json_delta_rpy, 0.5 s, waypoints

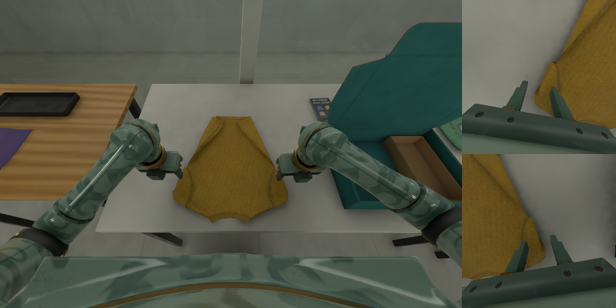R 374 -179 60, 11 5 -99, 6 -100 -5, 45. L 381 188 61, 11 -5 -99, -6 -100 4, 45. Base. Head 0 57. Camera 134 0 565, 54 0 -84, 0 -100 0

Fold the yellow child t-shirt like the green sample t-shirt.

{"right": {"position": {"x": -7.0, "y": 3.5, "z": -3.3}, "rotation": {"roll": 0.1, "pitch": 0.1, "yaw": 0.4}}, "left": {"position": {"x": -10.1, "y": -9.5, "z": -4.8}, "rotation": {"roll": -0.2, "pitch": 0.7, "yaw": -0.3}}, "base": {"forward": 0.2, "left": 0.0, "turn_left": 0.0}, "head": {"pan": 0.0, "tilt": -0.1}}
